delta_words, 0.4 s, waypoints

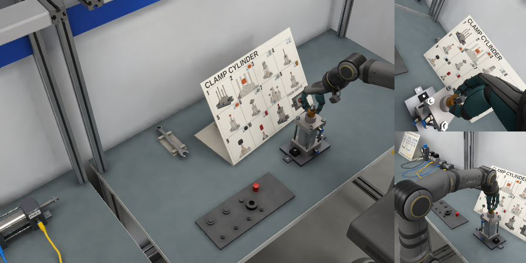R 323 1036 1069, 8 99 -7, -78 10 61, 18, tips 12 23 104, 19 54 105, 5 53 105. Base. Camera 1220, -2 72 69, 100 3 0

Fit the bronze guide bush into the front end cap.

R left 2 down 3 away 1 tipaway 0 close 15t502518495i499490497m501493497 B500500500
